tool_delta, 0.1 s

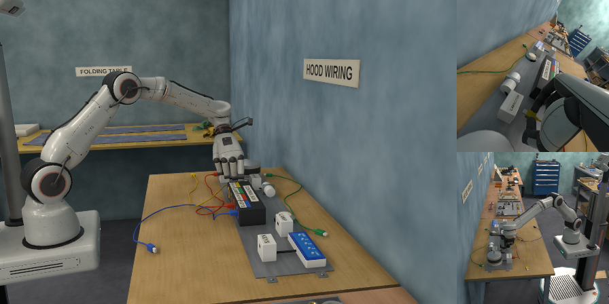R 33 463 1354, 14 99 -1, 11 -2 -99, 3, tips 26 49 155, 26 82 157, 9 64 89, -14 61 80, -31 59 73. Base. Camera 483, 0 24 97, 100 2 0

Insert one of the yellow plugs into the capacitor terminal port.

R502500500500500498497t502519490i504482490m500500500r500500500l501500501 B500500500
